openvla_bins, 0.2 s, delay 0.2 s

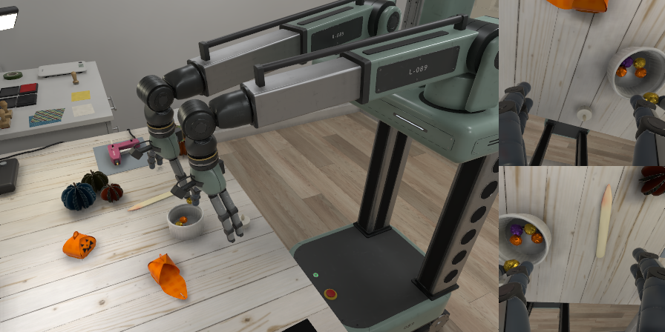R -201 29 917, -2 74 67, -65 -52 55, 126, tips 0 -74 145, 12 74 147, -12 74 147. L -79 112 807, 7 80 59, -66 -40 63, 126, tips 0 74 146, 12 -74 147, -12 -74 147. Camera 623, -1 -84 -55

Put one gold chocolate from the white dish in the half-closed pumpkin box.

129 142 107 112 121 141 255 128 127 128 128 128 128 128 128 128 127 142 105 112 124 144 255 128 128 128 128 128 128 128 128 128
